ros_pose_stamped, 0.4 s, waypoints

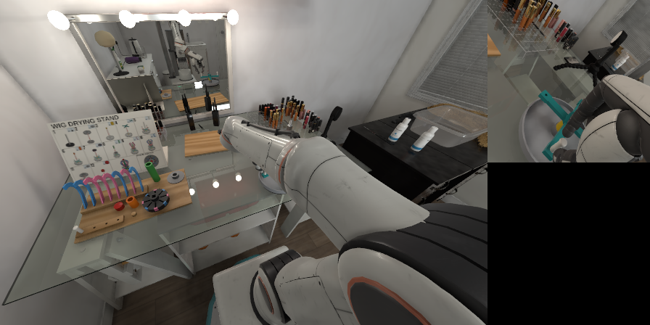R 450 -129 133, 0 -11 -99, 37 -92 10, 9, tips 21 45 177, 22 88 178, 9 62 102, -14 58 92, -30 55 83. Base. Camera 18 128 632, 68 -25 -69, -34 -94 0
pose: {position: {x: 0.4497, y: -0.1288, z: 0.1332}, orientation: {x: 0.981, y: 0.189, z: -0.011, w: 0.053}}
gripper: {position: 0.0088}
thumb: {thumb_x: 0.0214, thumb_y: 0.0450, thumb_z: 0.1769}
index: {index_x: 0.0219, index_y: 0.0880, index_z: 0.1782}
middle: {middle_x: 0.0092, middle_y: 0.0622, middle_z: 0.1016}
ring: {ring_x: -0.0144, ring_y: 0.0581, ring_z: 0.0919}
little: {little_x: -0.0304, little_y: 0.0553, little_z: 0.0834}
base: {forward: 0.0000, left: 0.0000, turn_left: 0.000}

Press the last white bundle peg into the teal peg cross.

pose: {position: {x: 0.4510, y: -0.0602, z: 0.1551}, orientation: {x: 0.973, y: 0.224, z: -0.011, w: 0.052}}
gripper: {position: 0.0000}
thumb: {thumb_x: 0.0219, thumb_y: 0.0520, thumb_z: 0.1757}
index: {index_x: 0.0224, index_y: 0.0820, index_z: 0.1772}
middle: {middle_x: 0.0087, middle_y: 0.0617, middle_z: 0.1049}
ring: {ring_x: -0.0144, ring_y: 0.0575, ring_z: 0.0929}
little: {little_x: -0.0299, little_y: 0.0555, little_z: 0.0834}
base: {forward: 0.0001, left: 0.0000, turn_left: -0.001}
